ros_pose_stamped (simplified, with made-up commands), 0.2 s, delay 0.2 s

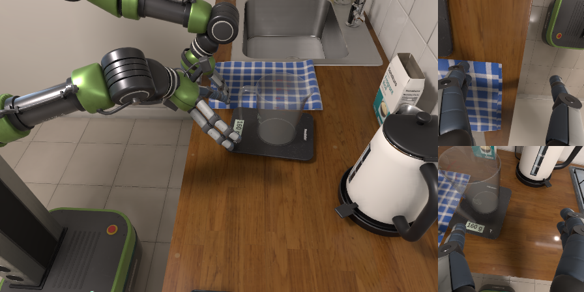R 691 7 156, 76 2 -65, 18 -97 17, 126, tips 0 -84 141, 12 83 141, -12 83 141. L 600 221 34, 0 0 -100, -100 0 0, 126, tips 0 75 145, 12 -74 147, -12 -74 147. Camera 731 -492 627, -8 66 -74, 100 8 -5
right_pose: {position: {x: 0.6906, y: 0.0069, z: 0.1559}, orientation: {x: 0.902, y: 0.117, z: 0.414, w: 0.040}}
right_gripper: {position: 0.1261}
right_thumb: {thumb_x: 0.0000, thumb_y: -0.0840, thumb_z: 0.1406}
right_index: {index_x: 0.0115, index_y: 0.0832, index_z: 0.1409}
right_middle: {middle_x: -0.0115, middle_y: 0.0826, middle_z: 0.1414}
left_pose: {position: {x: 0.5999, y: 0.2210, z: 0.0344}, orientation: {x: 0.707, y: -0.707, z: -0.001, w: 0.001}}
left_gripper: {position: 0.1261}
left_thumb: {thumb_x: 0.0000, thumb_y: 0.0752, thumb_z: 0.1454}
left_index: {index_x: 0.0115, index_y: -0.0741, index_z: 0.1465}
left_middle: {middle_x: -0.0115, middle_y: -0.0741, middle_z: 0.1465}

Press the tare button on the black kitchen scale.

right_pose: {position: {x: 0.7167, y: -0.0259, z: 0.0843}, orientation: {x: 0.893, y: 0.161, z: 0.414, w: 0.071}}
right_thumb: {thumb_x: 0.0000, thumb_y: -0.0843, thumb_z: 0.1404}
right_index: {index_x: 0.0115, index_y: 0.0839, index_z: 0.1405}
right_middle: {middle_x: -0.0115, middle_y: 0.0834, middle_z: 0.1409}
left_pose: {position: {x: 0.6000, y: 0.2212, z: 0.0343}, orientation: {x: 0.707, y: -0.707, z: -0.001, w: 0.000}}
